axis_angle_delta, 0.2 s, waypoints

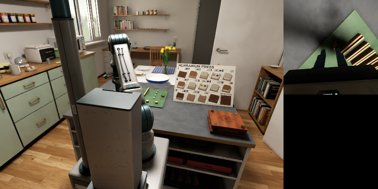R 567 305 67, 0 0 -100, 67 74 0, 29. Base. Camera -454 -163 560, 88 24 -42, 26 -96 -1

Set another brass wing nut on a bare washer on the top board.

position: 0.3 1.5 -0.1; rotation: 0.79 -0.60 -0.06 0.3
base: 0.0 0.0 0.0
